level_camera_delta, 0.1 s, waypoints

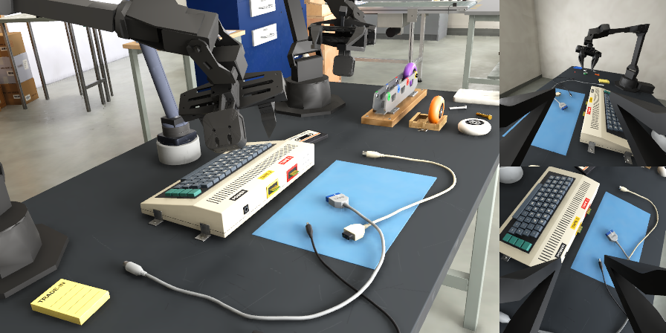R -20 267 714, 22 85 48, 98 -18 -12, 52. L 157 206 1056, -39 13 -91, -92 -5 39, 66. Camera 442, -3 41 91, 100 8 0

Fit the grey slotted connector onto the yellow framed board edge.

R554537523469483504501 L500500500
